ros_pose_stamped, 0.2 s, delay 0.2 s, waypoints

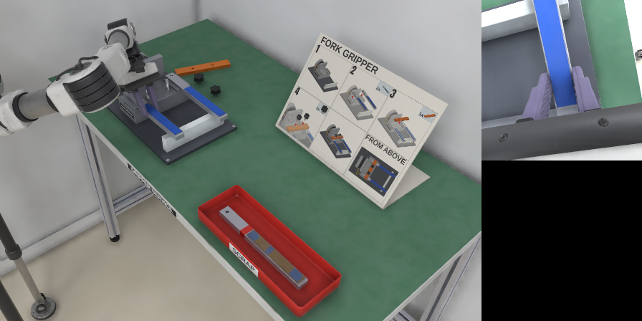R 647 29 72, 13 -44 -89, -96 -29 0, 28. Base. Camera 438 -1140 949, 28 68 -68, 92 -38 0
pose: {position: {x: 0.6472, y: 0.0294, z: 0.0721}, orientation: {x: 0.780, y: -0.579, z: 0.189, w: 0.142}}
gripper: {position: 0.0276}
base: {forward: 0.0000, left: 0.0000, turn_left: 0.000}

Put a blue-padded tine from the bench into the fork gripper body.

pose: {position: {x: 0.6472, y: 0.0288, z: 0.0650}, orientation: {x: 0.783, y: -0.582, z: 0.175, w: 0.131}}
gripper: {position: 0.0000}
base: {forward: 0.0000, left: 0.0001, turn_left: 0.000}
